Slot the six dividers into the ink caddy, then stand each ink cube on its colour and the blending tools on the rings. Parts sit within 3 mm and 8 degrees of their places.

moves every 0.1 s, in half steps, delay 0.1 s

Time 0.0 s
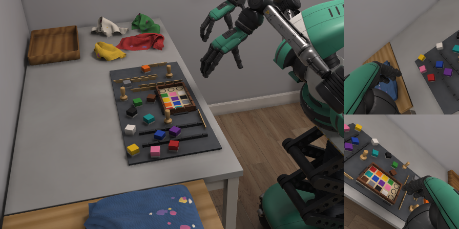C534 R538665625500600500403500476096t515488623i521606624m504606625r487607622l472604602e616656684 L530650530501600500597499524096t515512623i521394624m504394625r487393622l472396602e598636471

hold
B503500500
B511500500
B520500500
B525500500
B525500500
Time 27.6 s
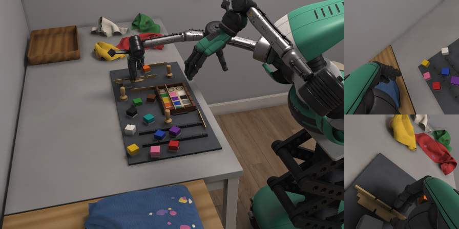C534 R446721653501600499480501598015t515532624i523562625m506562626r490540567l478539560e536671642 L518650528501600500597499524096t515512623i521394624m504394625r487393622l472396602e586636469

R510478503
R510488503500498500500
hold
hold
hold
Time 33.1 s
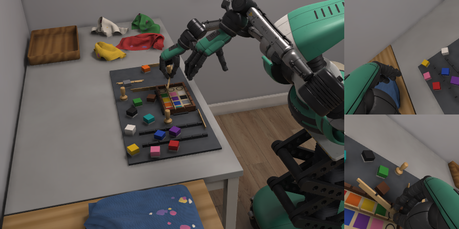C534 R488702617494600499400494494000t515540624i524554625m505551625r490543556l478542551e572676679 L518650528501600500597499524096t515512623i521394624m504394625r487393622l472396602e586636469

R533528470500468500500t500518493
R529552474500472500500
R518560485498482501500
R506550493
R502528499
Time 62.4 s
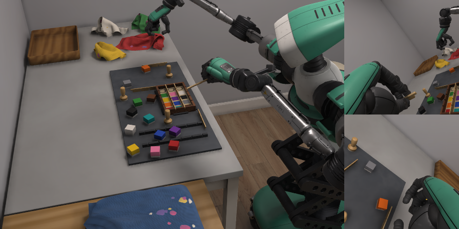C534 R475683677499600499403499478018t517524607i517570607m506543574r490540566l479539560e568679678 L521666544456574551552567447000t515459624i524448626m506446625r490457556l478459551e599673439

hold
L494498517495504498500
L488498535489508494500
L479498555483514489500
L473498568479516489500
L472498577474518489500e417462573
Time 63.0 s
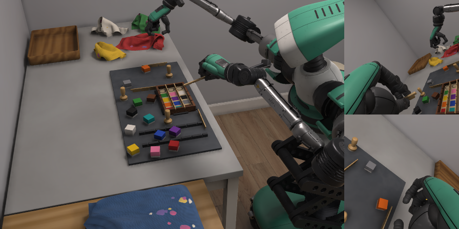C534 R475683677499600499403499477018t517524607i517570607m506543574r490540566l479539560e568679678 L519666551463579548551561439000t515459624i524448626m506446625r490457556l478459551e591671444

L471498580473520487500e421458584
L471504582473520485500
L471512582473520487500
L471522582473520487500
L471534582473518487500
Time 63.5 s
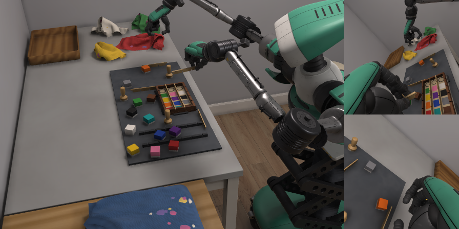C534 R475683677499600499403499477018t517524607i517570607m506543574r490540566l479539560e568679678 L512668571482593532544537418000t515459624i524448626m506446625r490457556l478459551e570662467

L473550579475518486500e459488610
L475564574476516488500e469498604
L477578562479514491500
L483588550484512493500e484518569
L487596537490508495500e489520545
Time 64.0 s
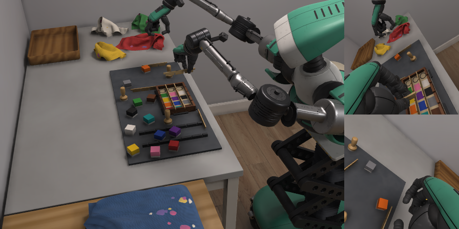C534 R475683677499600499403499477018t517524607i517570607m506543574r490540566l479539560e568680678 L506683590498599512532512406000t515459624i524448626m506446625r490457556l478459551e559661495

Re503494501 L490598525492506497500e490528530
L495598515495504498500
L497588510496502500500
L500572504
L501552502
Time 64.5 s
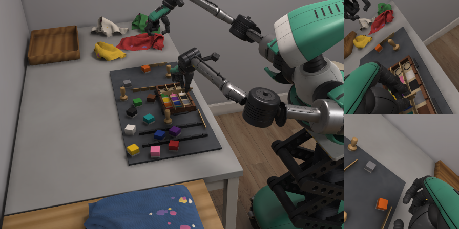C534 R475683677499600499403499477018t517524607i517570607m506543574r490540566l479539560e569679678 L505706597503600505527504404000t515459624i524448626m506446625r490457556l478459551e556670503

L500528500
hold
hold
hold
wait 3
L502496499
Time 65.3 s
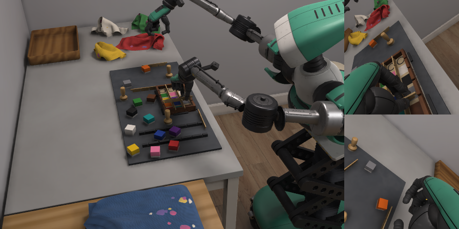C534 R475683677499600499403499477018t517524607i517570607m506543574r490540566l479539560e569679678 L505715597503600505527504404000t515459624i524448626m506446625r490457556l478459551e556673503

hold
L500498500
hold
hold
L503498501499500498500
hold
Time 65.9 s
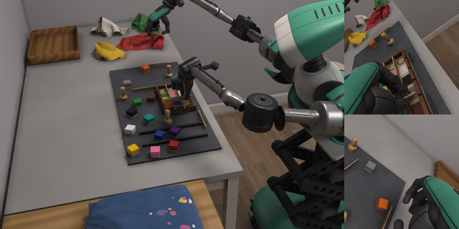C534 R475683677499600499403499477018t517524607i517570607m506543574r490540566l479539560e569679678 L505715597503600505527504404000t515459624i524448626m506446625r490457556l478459551e556673503

L503502501
L503508501500500504500
L500512500498500507500e500494496
L500512500e502492495
L502510499e499500498
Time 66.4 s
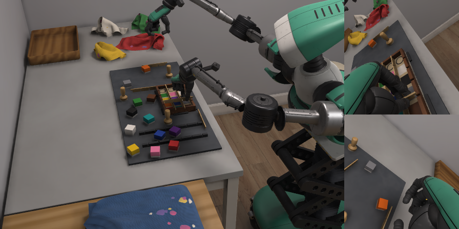C534 R475683677499600499403499477018t517524607i517570607m506543574r490540566l479539560e569679678 L505717598501600504527503404000t515459624i524448626m506446625r490457556l478459551e556673502

L502510499
L502510499
Lt503481492i497512495
L503502501
L503502501501500497500
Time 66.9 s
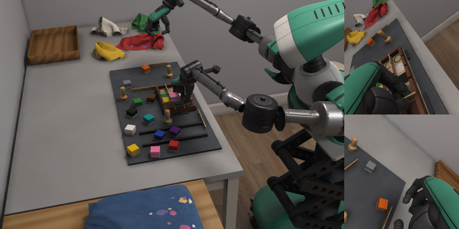C534 R475683677499600499403499477018t517524607i517570607m506543574r490540566l479539560e569679678 L505719598500600504527503404000t515460624i524448626m506446625r490457556l478459551e556673502

L500504500500500496500
L499506498500500496500
L499508498500500496500
L497510499
hold
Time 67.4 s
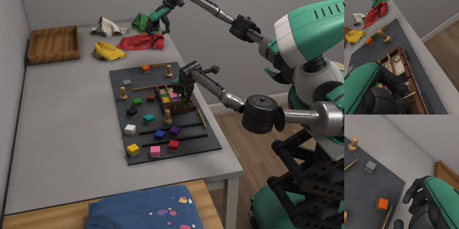C534 R475683677499600499403499477018t517524607i517570607m506543574r490540566l479539560e569679678 L505719598503600504527503404000t515460624i524448626m506446625r490457556l478459551e555674503

L499510498499500498500
hold
hold
L499496498
L499484498
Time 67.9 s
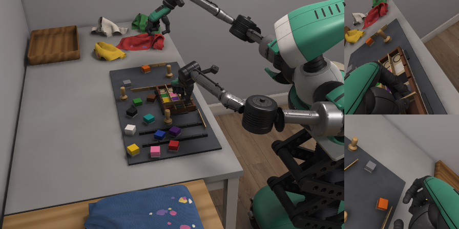C534 R475683677499600499403499477018t517524607i517570607m506543574r490540566l479539560e569679678 L505719598504600505527503404000t515460624i524448626m506446624r490457556l478459551e555675503

L498474501
L501472502
L500480500
L500492500
hold
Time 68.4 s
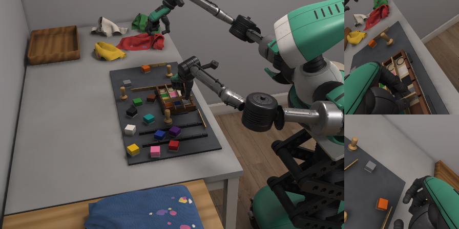C534 R475683677499600499403499477018t517524607i517570607m506543574r490540566l479539560e569679678 L505715598505600504527503404000t515460624i524448626m506446625r490457556l478459551e556673504

hold
L502502499501498502500
L503504501501496502500
L503508501500498504500
L503510501498500507500
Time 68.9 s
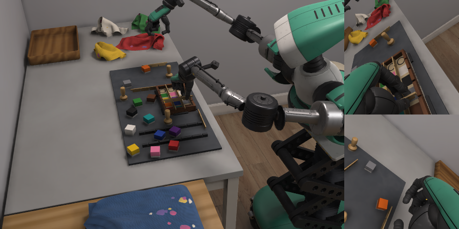C534 R475683677499600499403499477018t517524607i517570607m506543574r490540566l479539560e569679678 L505715598504600504528503404000t515460624i524448626m506446625r490457556l478459551e556673503

L502512499498500507500
L502512499
L500510500
L500508500e502494499
L503506501e502494499
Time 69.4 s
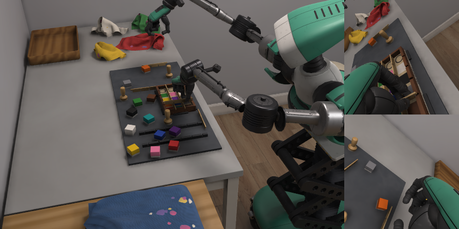C534 R475683677499600499403499477018t517524607i517570607m506543574r490540566l479539560e569679678 L505718598500600504529504404000t515460624i524448626m506446625r490457556l478459551e556673502

L504504500
hold
L502504499499500498500
L500506500500500496500
L500506500502500495500
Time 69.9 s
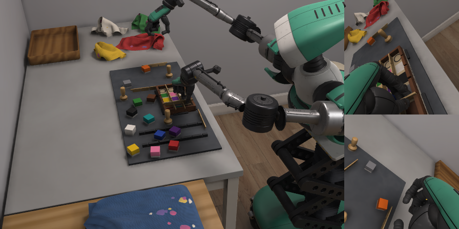C534 R475683677499600499403499477018t517524607i517570607m506543574r490540566l479539560e569679678 L505719598501600503529503404000t515460624i524448626m506446625r490457556l478459551e556673502

L500508500500500496500
L500506500
hold
hold
Lt502486495i498509496m500507496
Lt501495499i499503499m500502499
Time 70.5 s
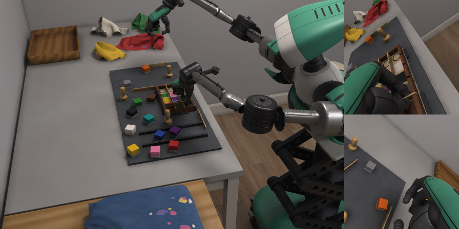C534 R475683677499600499403499477018t517524607i517570607m506543574r490540566l479539560e569679678 L505721598503600504529503404000t515460624i524448626m506446625r490457556l478459551e556674503

L500498500t500501500i500499500m500499500
Lt500501500i500499500
Lt500501500i500498500m500498500
Lt500502500i500498500m500498500
Lt500505500i499493500m500494500r500501501l500501501
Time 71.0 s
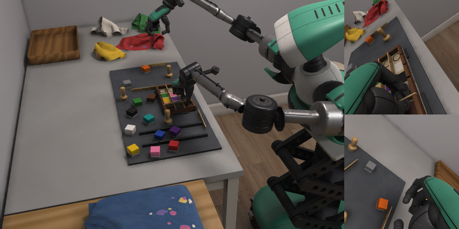C534 R475683677499600499403499477018t517524607i517570607m506543574r490540566l479539560e569679678 L505721598503600504529503404002t515462625i524446626m506444625r490457556l478459551e556674503

Lt500506499i500492499m500493500r500501502
Lr500502506l500501504
Lt500502500i500497500r500501504
Ri500500501 Lr501503504l501501506
Rt500498504i500503506m500500504 Lr500501505
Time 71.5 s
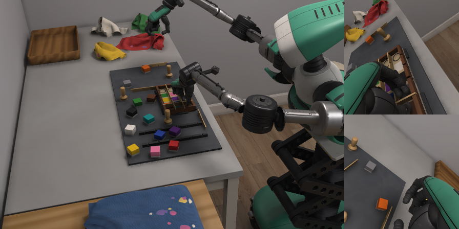C534 R475683677499600499403499477018t517524607i517570607m506543574r490540566l479539560e569679678 L505721598503600504529503404016t515468624i524438625m506437625r490459560l478460554e556674503

Rt501489513i501514515m499502521 Li500501500l501501504
Rt502477517i502527516m498523542 Lr500499503
Rt501470512i503527510m500555544
Rt500475503i506519501m501553527 Lm500501500
Rt496487499i505508499m502536508
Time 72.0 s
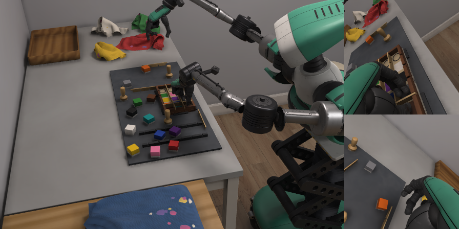C534 R475683677499600499403499477065t519501624i518597626m504566618r490540566l479539560e569679678 L505721598503600504529503404016t515468625i524438626m506437625r490460566l479461559e556674503

Rt497495499i503504499m501517500
hold
R502500495t499503501i501495501m500497499 L502496499
R507504480t500508501i500489501m500489499 L502478499
R515508462t500511501i500486501m500489500 L500458494502498499500
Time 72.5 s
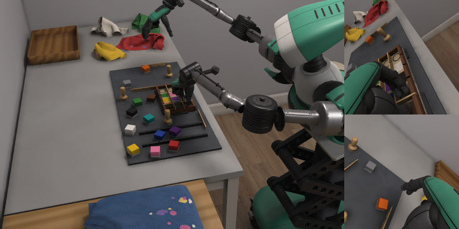C534 R475683677499600499403499477096t515489623i523604625m506604625r490540566l479539560e569679678 L505721598503600504529503404015t515468625i524438626m506438625r490460566l479461559e556674503

R524512446t500512500i500488500m500488500 L496444472502490499500
R528514433t500511500i500489500m500488500 L492444445499480498500
R528516429498502501500t500512500i500489500m500488500 L486456420497470499500e518456435
R530516426t500513500i500488500m500488500 L486470407497466499500
R531516424t500511500i500488500m500488500 L485478401497464499500
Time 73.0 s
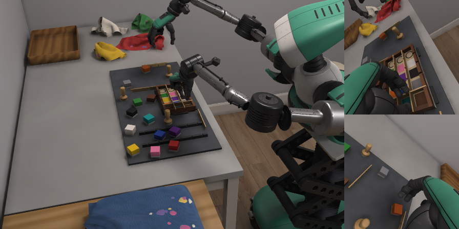C534 R481687662499600499402499478062t515507624i523584626m506584625r490540566l479539560e576680682 L503709588503600504541502409015t515468625i524438626m506438625r490460566l479461559e558667494

R531516424t500510500i500488500m500488500 L486480398497462499500
R531518424500502500500t500510500i500487500m500488500 L486478398498462501500e534468433
R531516424t500510500i500492500m500489500 L485478401497464499500e537470441
R529516425t500510500i500494500m500495500 L486478403497464499500e537478445
R529516425t500501500 L486476403497464499500e539476451
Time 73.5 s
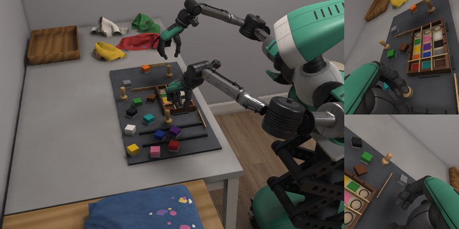C534 R488691644499600500402499479030t515522625i524566626m506567625r490540566l479539560e580680683 L499704564502600503567501426015t515468625i524438626m506438625r490460566l479461559e566659475

R531518424t500504499i500495499m500497499r500500499l500501499 L487478400497464499500
R531518426498502501500t500504500i500499500m500498500r500500501l500501500 L485480401497464499500
R531518424t500504499i500498499r500501500 L486482403497464499500
R530518422t500507498i500497499m500498499r500501498l500500498 L486480407497464499500e535484469
R531516424t499500500i500501500m501500500r499500500l500499500 L489482421497470499500
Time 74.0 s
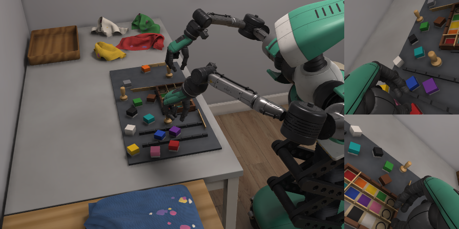C534 R497697622498600499402498480016t515531624i523561625m506562625r490540566l479540560e578680682 L495698535502600501589499455015t515468625i524438626m506438625r490460566l479461559e576655463

R531516426t500503500i500499500m500498500r500499500l500499500 L491486439498478501500
R529516425500502500500t500505499i500498499m500497499r500500497l500500498 L495490465498488501500
R529518425t500499501i500502501m500501501r500500501l500500501e453502477
R531518424i500503501m500502501
R531516424r500500502
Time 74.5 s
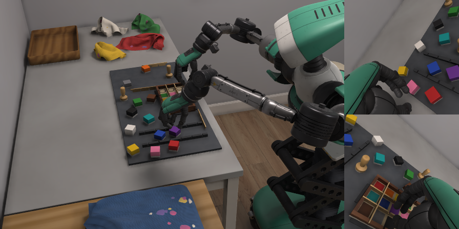C534 R505702602498600499402498481008t515536623i524559624m506559624r490540564l478539558e568682678 L493695521502600501596498471015t515468625i524438626m506438625r490460566l479461559e580653459

R531518424500500500500m500501500
R531518424500502500500
R530520426 L500500500
R527522432
R524526439500500500500
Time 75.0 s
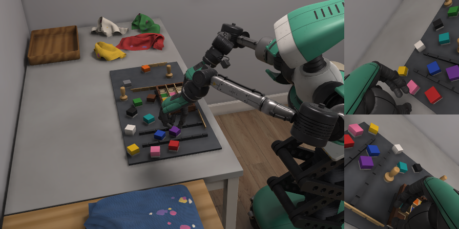C534 R512707582498600499402498482015t515532625i524562626m507562625r490540566l478539560e553684667 L493695522502600500596498471015t515468625i524438626m506438625r490460566l479461559e580653459

R521528449e466506462
R514532469
R507530484
R502520495
hold
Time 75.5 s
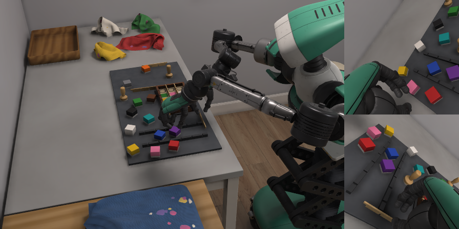C534 R517714571499600499402498482015t515532625i524562626m507562625r490540566l478539560e545686659 L493695522502600500596498471015t515468625i524438626m506438625r490460566l479461559e580653459

R500500500
hold
R503502501
R503510503
R503518503
R501522502
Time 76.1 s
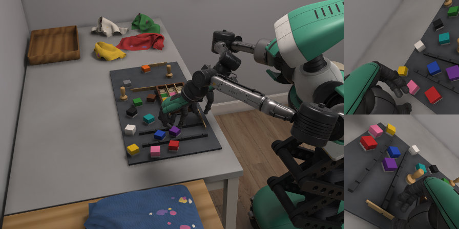C534 R517716571499600499402498482015t515532625i524562626m507562625r490540566l478539560e545687659 L493695522502600500596498471015t515468625i524438626m506438625r490460566l479461559e580653459

R501522502
R501518502
R500512500
hold
hold
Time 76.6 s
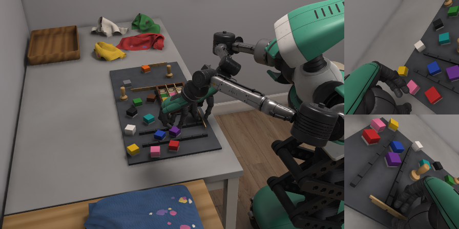C534 R517721571499600499402498482015t515532625i524562626m507562625r490540566l478539560e546689660 L493695522502600500596498471015t515468625i524438626m506438625r490460566l479461559e580653459

Rt500504500i500497500m500497500
Rt500506500i500495500m500495500
Rt500506500i500494500m500495500
Rt500506500i500494500m500494500
Rt500505500i500494500m500494500
